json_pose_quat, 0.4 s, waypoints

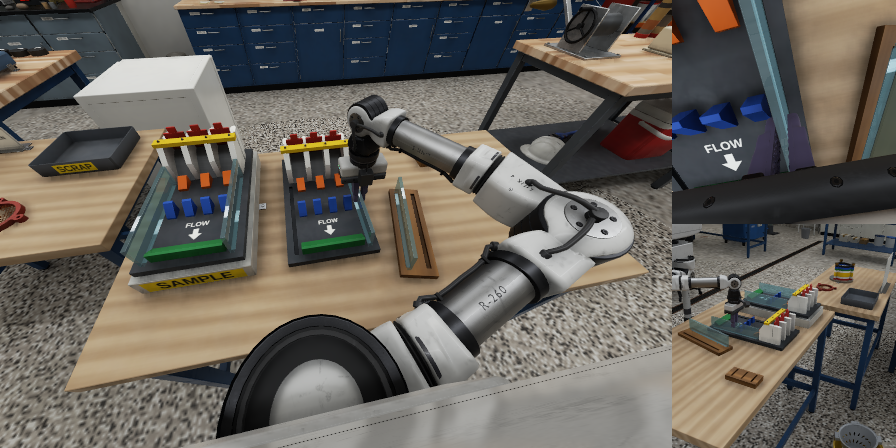R 675 -158 68, 1 0 -100, 0 -100 0, 10. Base. Head -10 52. Camera 244 -14 509, 61 -11 -78, -18 -98 0
{"arm": {"position": [0.675, -0.158, 0.068], "rotation": [0.001, 1.000, 0.001, 0.004], "gripper": 0.010}, "base": [0.000, 0.000, 0.000], "head": [-0.182, 0.899]}

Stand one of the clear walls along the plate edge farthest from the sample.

{"arm": {"position": [0.675, -0.158, 0.067], "rotation": [-0.001, 1.000, 0.001, -0.001], "gripper": 0.025}}
